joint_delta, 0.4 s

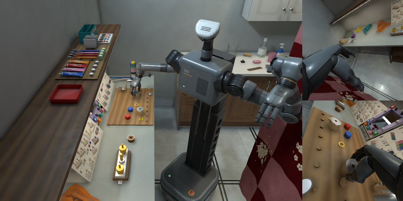R joints -50 19 54 99 87 -73 -73, 57 -610 52, 0 0 -100, 99 13 0, 47, tips 17 17 124, 27 81 125, 6 80 125, -13 40 59. L joints -24 67 89 135 107 -114 23, 266 441 545, 0 0 -100, -100 0 0, 96, tips 17 13 122, 29 -106 123, 6 -107 125, -18 -107 121. Torso joints 775. Base. Camera 1124 593 1158, -58 -56 -60, -69 72 0

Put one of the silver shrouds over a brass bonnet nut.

R493499502531497498527485t502526494i499487498m500486497r500501499 B500500500
